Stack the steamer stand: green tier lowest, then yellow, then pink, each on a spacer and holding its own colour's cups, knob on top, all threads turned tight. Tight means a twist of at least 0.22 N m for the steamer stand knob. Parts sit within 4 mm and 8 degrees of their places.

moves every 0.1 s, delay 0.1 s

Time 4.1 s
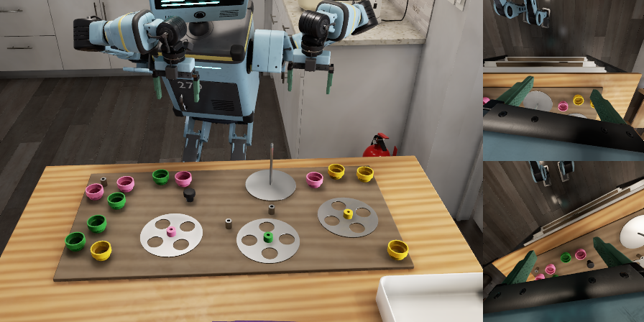C535 R449674587500600499598500482110e379635617 L553675599501600500598499481110e600636658

hold
R500497500e501511493 L500497500
R501490501e503524485 L500490501e502494499
R501485500499500500500e507528483 L500485500e502490499
R500486500e510525486 L500487499e502488499
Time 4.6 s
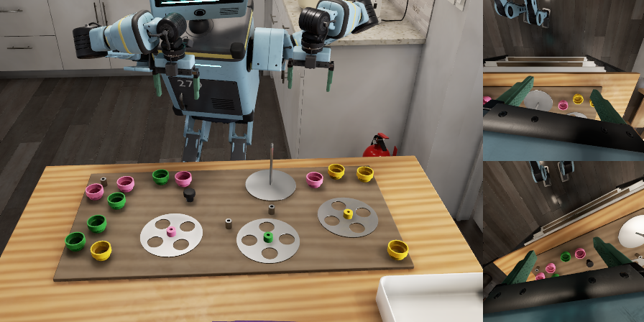C535 R449671587500600499598500482110e380640614 L553672599500600500598500481110e600634658

R499494500501500500500e509522489 L500493499e501492498
R500500499e505512495
R500502499e502506498 L500501500
hold
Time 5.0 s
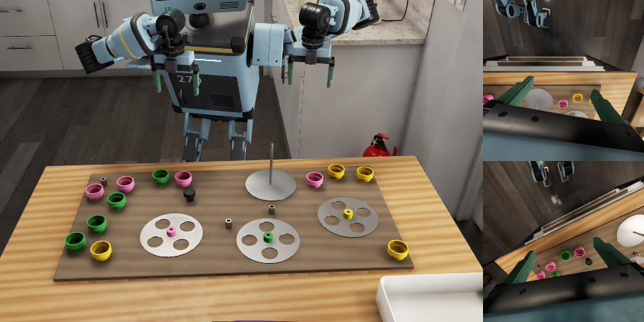C535 R449669586500600499598500482110e383648610 L553670599501600500598499481110e600631657

hold
hold
B501501500
B502505501
B504510501
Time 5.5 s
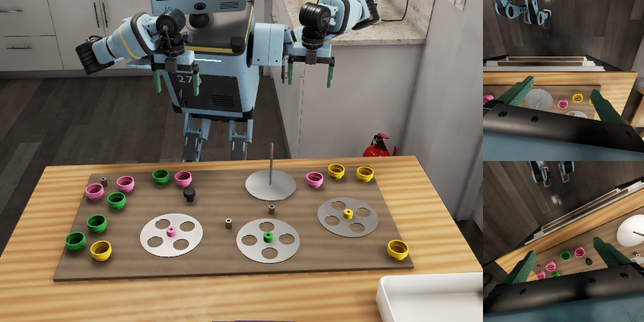C535 R449669587500600499598500482110e383649609 L553670599501600500598499481110e601631657

B506515502
B509519503
B511523503
B512526503
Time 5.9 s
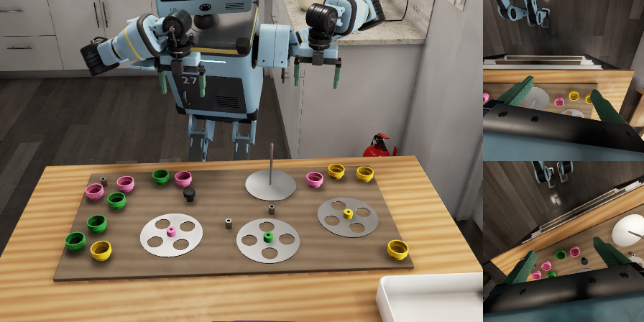C535 R455669583500600499598500482110e389649605 L559670596501600500598499482110e606631654

B513529504
B514532505
B515534505
B516536505
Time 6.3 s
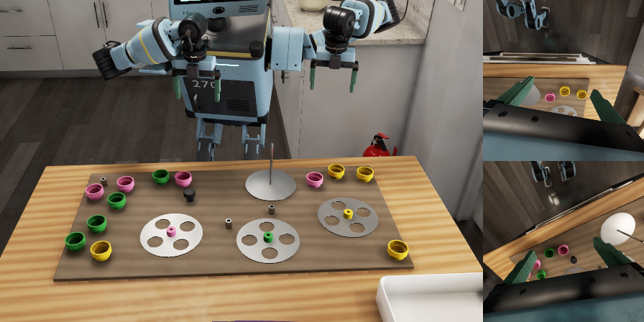C535 R467669575500600499599500483110e402649597 L571670589501600500599499483110e618631648

B517537505
B517538505
B516537505
B516537506
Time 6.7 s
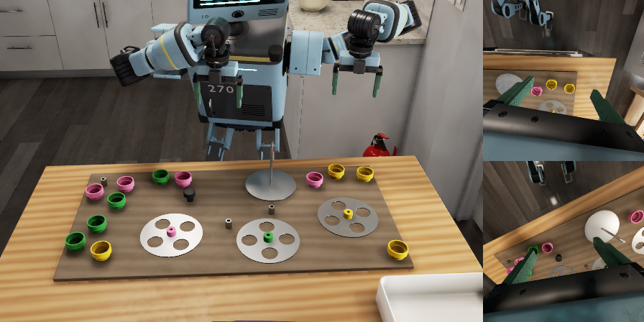C535 R483669565500600499599500485110e417649586 L587670580501600500599499485110e633631640

B516536505
B515534505
B514531504
B513528504
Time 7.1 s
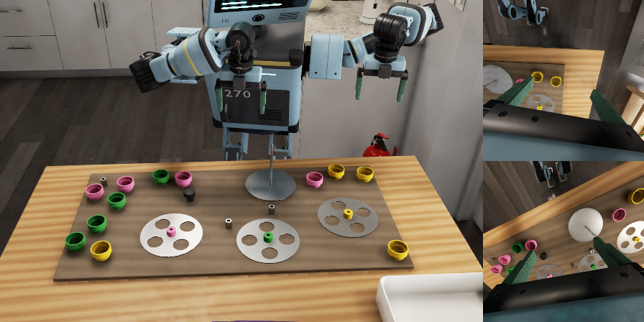C535 R500669555500600499599500486110e433649575 L603670573500600500599500486110e648631633

B511525504
B510522503
B508518502
B506513502
